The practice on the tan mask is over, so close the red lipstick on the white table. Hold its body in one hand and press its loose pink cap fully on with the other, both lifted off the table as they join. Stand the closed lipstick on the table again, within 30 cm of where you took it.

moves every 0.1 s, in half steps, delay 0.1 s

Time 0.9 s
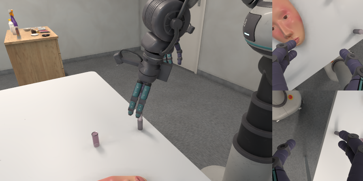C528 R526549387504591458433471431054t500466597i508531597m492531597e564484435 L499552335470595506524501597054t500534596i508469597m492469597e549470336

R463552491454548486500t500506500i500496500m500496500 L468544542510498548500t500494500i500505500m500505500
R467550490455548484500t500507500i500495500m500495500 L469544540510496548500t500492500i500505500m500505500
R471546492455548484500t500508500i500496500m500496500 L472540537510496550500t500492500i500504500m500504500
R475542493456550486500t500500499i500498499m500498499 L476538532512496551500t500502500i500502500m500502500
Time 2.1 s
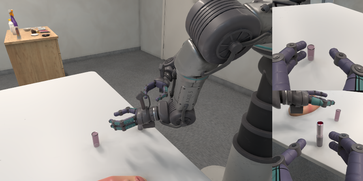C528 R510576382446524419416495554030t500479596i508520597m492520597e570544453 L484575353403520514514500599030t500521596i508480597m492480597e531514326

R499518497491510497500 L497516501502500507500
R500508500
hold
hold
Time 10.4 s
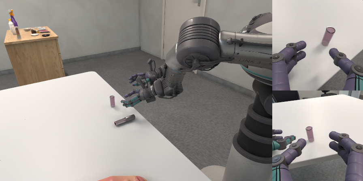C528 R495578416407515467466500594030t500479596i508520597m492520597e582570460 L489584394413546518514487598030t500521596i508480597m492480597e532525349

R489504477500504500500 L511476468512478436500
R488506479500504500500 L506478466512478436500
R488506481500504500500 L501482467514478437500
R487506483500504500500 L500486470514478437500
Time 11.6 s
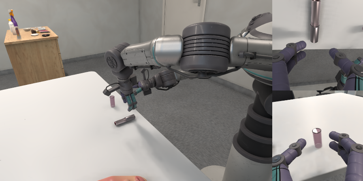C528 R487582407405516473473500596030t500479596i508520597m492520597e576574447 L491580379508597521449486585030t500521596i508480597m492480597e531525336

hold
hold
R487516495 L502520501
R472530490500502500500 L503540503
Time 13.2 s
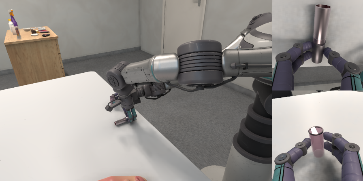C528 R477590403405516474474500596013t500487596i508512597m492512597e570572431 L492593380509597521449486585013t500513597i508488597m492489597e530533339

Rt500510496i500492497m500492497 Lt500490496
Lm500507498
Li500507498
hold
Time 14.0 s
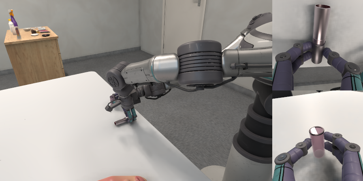C528 R477590403405516474474500596013t500488596i508512597m492512597e570572431 L492593380509597521449486585012t500512596i508488597m492489597e530533339

Lm500503499
Lt500496498
Li500503499
R498498499t500512495i500489496m500489496 Lt500493497i500505498m500505498
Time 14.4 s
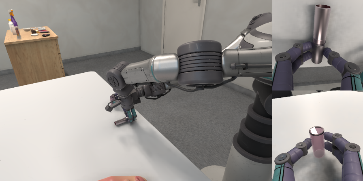C528 R477590403405516474474500596013t500488596i508512597m492512597e570572431 L492593380509597521449486585013t500512596i508488597m492489597e530533339

R498492499t500521489i500482492m500482492 L502496501t500483492i500513495m500512495
R500484500t500529479i500474485m500474485 L502488501t500474484i500521490m500520490
R502474501t500530478 L500474500t500471478i500525485m500524486
R502468501 L500464500m500524486
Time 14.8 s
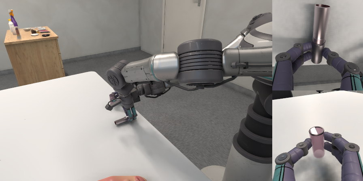C528 R476588403405516474474500596011t500489596i508511597m492511597e569571432 L492591380509597521449486585010t500510595i508489597m492490596e530533339

R500464500 L500462500i500525485
R500464500 L500464500t500473480
R500478500 L500478500
hold
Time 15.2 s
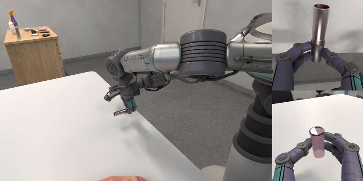C528 R476580403405516474474500596011t500489595i508511597m492511597e568568437 L492583380509597521449486585009t500509595i508489597m492490596e530528338

hold
R503492499500496500500 L499492496500508513500
R503484499500492500500 L499486491501516528500
R503482497500488500500 L498484489500522540500
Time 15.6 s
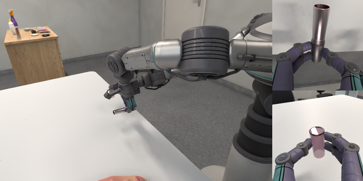C528 R477579403405516472472500596011t500489595i508511597m492511597e567568439 L491582379503598521453483587009t500509595i508489597m492490596e531526336

R503482497500484500500 L498482487500528549500
R506476494500480500500 L499482485501532556500
R510472491502476501500 L497486484501532558500
R512470485502472501500 L499492485501532558500e516478461
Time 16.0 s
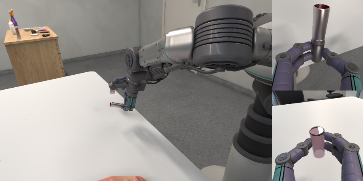C528 R478574402410516459459500591011t500489595i508511597m492511597e565562444 L490579376470592524483470594009t500509595i508489597m492490596e533518326

R516470480500470500500 L499496485501532558500e513498458
R521470476500470500500 L498500487501534556500e509526450
R525470473500472500500 L498504489501534558500e509550446
R525472471500474500500 L498508489502534560500t500474481i500526484e513562445
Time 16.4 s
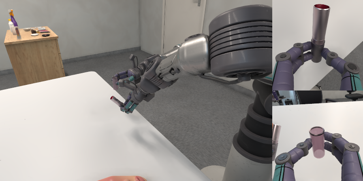C528 R482568397421516441440499580011t500489595i508511597m492511597e563552450 L489578373442573536520470593009t500509595i508489597m492490596e536518316

R526474469500476500500 L496510488502534560500
R526476469501478498500 L495514490501532558500
R526478469501478498500 L495516490501530558500
R523480470500482500500 L497516490501526549500
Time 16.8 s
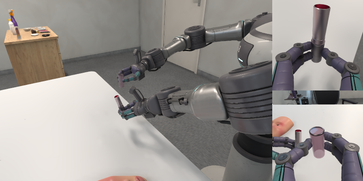C528 R488562390433517427426500568011t500489595i508511597m492511597e561544452 L488581371427543553552485584009t500509595i508489597m492490596e540533305

R520482473499484502500 L498518493499522538500
R519484477500488500500 L499530496498514523500
R517488481500492500500 L499538496500506511500
R514490484 L499532497
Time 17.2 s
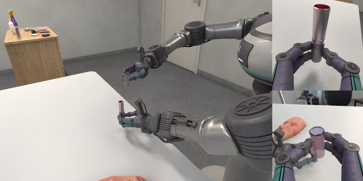C528 R493559384441516421419500559011t500489595i508511597m492511597e560540452 L488586370426525563565499576009t500509595i508489597m492490596e544544302

R511492487 L501524498
R507496492t500528479i500474484m500474484 L500514500
R503498497 L499508502
hold
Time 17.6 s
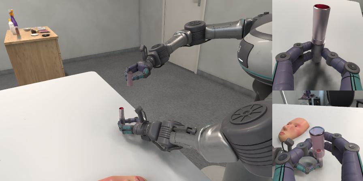C528 R494558382442516420419500559011t500489595i508511597m492511597e560539452 L488591369426524563565499576009t500509595i508489597m492490596e544548303

hold
L501500498
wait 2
Lt500476484i500524486m500521488
Lt500483492i500517492m500515494
Lt500494498i500506498m500505498
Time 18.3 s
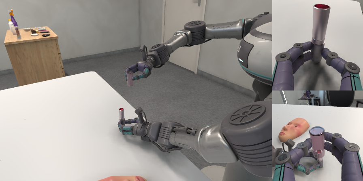C528 R495558382442516420419500559011t500489595i508511597m492511597e560539452 L488591369426524563565499576009t500509595i508489597m492490596e544549304

Lt500500499i500499500m500499500
Lt500500499
Lt500500499
Li500499500m500499500
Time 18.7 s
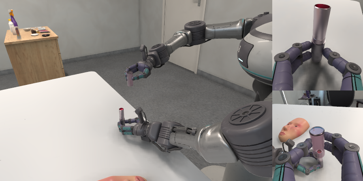C528 R495558382442516420419500559011t500489595i508511597m492511597e560539452 L488591369426524563565499576013t500512595i508487597m492488596e544549304

Lt500502500i500497500m500497500
Lt500504500i500496500m500496500
Lt500503500
Lt500503500
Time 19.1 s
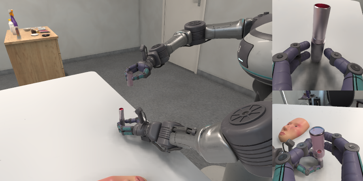C528 R495558382442516420419500559011t500489595i508511597m492511597e560539452 L488591369426524563565499576019t500515595i508484597m492485596e544549304

Lm500498500
L499500502501500503500t500502501
Lt500500501i500502500m500501500
L497500501503500503500t500496501i500506500m500504501
L497498501502500505500m500504500
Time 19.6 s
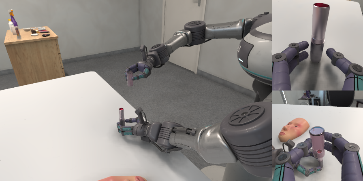C528 R495558382442516420419500559011t500489595i508511597m492511597e560539452 L488592369426523563565500576023t500517596i508483597m492483597e544549304

Lt500495500i500506500m500505500
Rt500528480 Lt500494500i500506500m500506500
Lt500499500i500501500
Lt500496498i500503498m500502499
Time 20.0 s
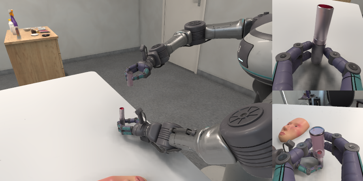C528 R495558382442516420419500559011t500489595i508511597m492511597e560539452 L487591370426521563565500576014t500513597i508488598m492488597e544550304

Lt500492496i500507497m500504497
Lt500489495i500508497m500506497
Lt500490496
hold
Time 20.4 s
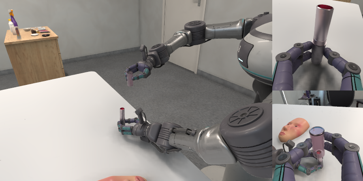C528 R495558382442516420419500559011t500489595i508511597m492511597e560539452 L487591370426521563565500576013t500512596i508489597m492488597e544550304

Lt500491497
hold
Lt500488495i500510496m500509497
R493498489 L500492500t500479489i500518492m500517493
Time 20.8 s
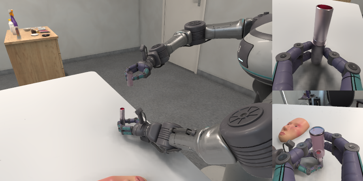C528 R495558382442516420419500559011t500489595i508511597m492511597e560539452 L487591370426521563565500576012t500512596i508489597m492488597e544550304

R483494477 L500484500t500471479i500525486m500524487
R478494467 L501472498501502496500t500471478i500525485m500524486
R475496463 L501460498502502494500i500525485
R475498468 L500456500501502496500m500524486
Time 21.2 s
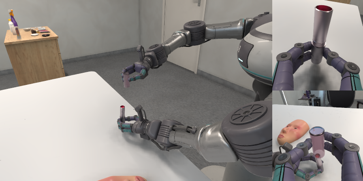C528 R491557377442516420419499558011t500489595i508511597m492511597e558539446 L487588369426522564565499576010t500510596i508490597m492489596e544548303

R480500474 L498460499501502496500
R489500483 L500476500
hold
hold
